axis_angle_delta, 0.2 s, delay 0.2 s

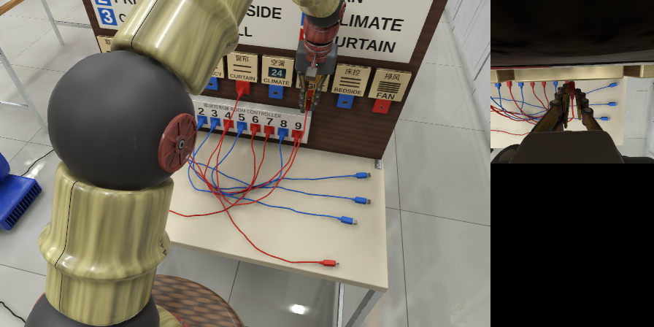R 723 -213 230, 12 0 -99, -6 -100 0, 12. Camera -42 -175 820, 66 12 -74, 17 -99 -1

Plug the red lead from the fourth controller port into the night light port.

position: 1.0 -0.1 0.1; rotation: -0.34 -0.94 -0.03 0.3; gripper: 0.0
